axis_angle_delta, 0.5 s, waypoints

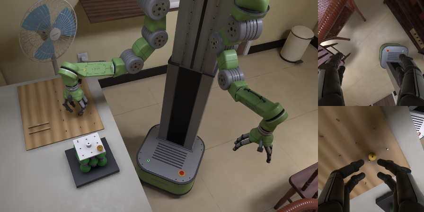R 388 -460 899, 0 0 -100, -20 98 0, 29, tips 18 -23 147, 18 22 146, -18 23 147, -18 -23 146. L 334 411 987, 0 0 -100, 0 -100 0, 126, tips 18 74 147, 18 -74 147, -18 -74 147, -18 74 147. Base. Camera 1144 196 1993, -65 -19 -74, -37 93 8

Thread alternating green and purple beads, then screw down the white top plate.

right position: 0.1 0.5 -4.8; rotation: 0.03 0.06 -1.00 2.9; thumb: 0.0 0.0 0.0; index: 0.0 0.1 0.0; middle: 0.0 -0.1 0.0; ring: 0.0 0.0 0.0
left position: 0.0 0.0 0.0; rotation: -1.00 0.08 0.02 0.1
base: 0.0 0.0 0.0
